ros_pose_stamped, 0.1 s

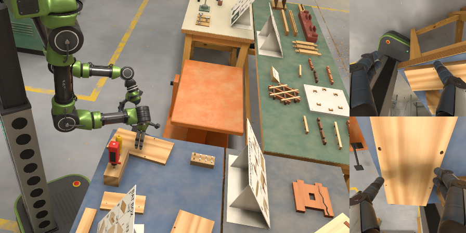R 421 -209 845, -2 7 -100, -65 -76 -4, 105, tips 0 -61 146, 12 62 147, -12 62 147. L 453 -13 844, -19 -5 -98, 38 -92 -3, 112, tips 0 65 146, 12 -64 146, -12 -64 146. Base. Camera -243 -1361 2108, 46 62 -64, 84 -53 9
right_pose: {position: {x: 0.4213, y: -0.2085, z: 0.8450}, orientation: {x: -0.937, y: 0.349, z: 0.022, w: 0.028}}
right_gripper: {position: 0.1053}
right_thumb: {thumb_x: 0.0000, thumb_y: -0.0606, thumb_z: 0.1459}
right_index: {index_x: 0.0115, index_y: 0.0619, index_z: 0.1468}
right_middle: {middle_x: -0.0115, middle_y: 0.0618, middle_z: 0.1468}
left_pose: {position: {x: 0.4529, y: -0.0131, z: 0.8440}, orientation: {x: 0.976, y: 0.195, z: -0.100, w: 0.005}}
left_gripper: {position: 0.1116}
left_thumb: {thumb_x: 0.0000, thumb_y: 0.0650, thumb_z: 0.1457}
left_index: {index_x: 0.0115, index_y: -0.0635, index_z: 0.1463}
left_middle: {middle_x: -0.0115, middle_y: -0.0638, middle_z: 0.1461}
base: {forward: 0.0000, left: 0.0000, turn_left: 0.000}

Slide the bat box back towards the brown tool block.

right_pose: {position: {x: 0.4678, y: -0.2668, z: 0.8452}, orientation: {x: -0.938, y: 0.345, z: 0.032, w: 0.026}}
right_gripper: {position: 0.0860}
right_thumb: {thumb_x: 0.0000, thumb_y: -0.0497, thumb_z: 0.1459}
right_index: {index_x: 0.0115, index_y: 0.0507, index_z: 0.1467}
right_middle: {middle_x: -0.0115, middle_y: 0.0505, middle_z: 0.1468}
left_pose: {position: {x: 0.4526, y: -0.0131, z: 0.8440}, orientation: {x: 0.976, y: 0.195, z: -0.100, w: 0.005}}
left_gripper: {position: 0.1118}
left_thumb: {thumb_x: 0.0000, thumb_y: 0.0649, thumb_z: 0.1457}
left_index: {index_x: 0.0115, index_y: -0.0639, index_z: 0.1465}
left_middle: {middle_x: -0.0115, middle_y: -0.0637, middle_z: 0.1462}
